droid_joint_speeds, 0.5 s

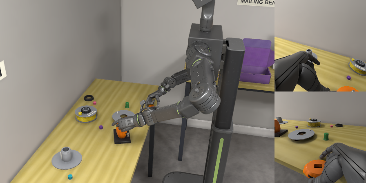R joints -21 35 -27 112 33 -25 37, 325 -96 12, -2 64 -77, 100 4 0, 38, tips 13 5 105, 13 74 106, 5 37 61, -8 33 54, -18 33 48. L joints -65 77 22 120 -33 -15 166, 407 354 161, 43 -64 -64, -83 -56 0, 50, tips 13 3 105, 13 -82 105, 5 -37 62, -8 -34 55, -18 -32 50. Torso joints 867. Base. Camera 74 1581 1000, 18 -87 -46, -98 -21 2

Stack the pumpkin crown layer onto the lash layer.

[-0.05, -0.03, -0.03, -0.03, -0.24, 0.22, -0.19, 0.53, 0.000, 0.000, 0.000, 0.000, 0.000, 0.000, 0.000, 0.000, 0.000, 0.000, 0.000, 0.002, 0.000, -0.001, 0.003, 0.00, 0.00, 0.00, 0.00, 0.00, 0.00, 0.00, 0.37, 0.000, 0.000, 0.000, 0.000, 0.000, 0.000, 0.000, 0.000, 0.000, 0.000, 0.000, 0.000, 0.000, 0.000, 0.000, 0.000, 0.000, 0.000, 0.000]
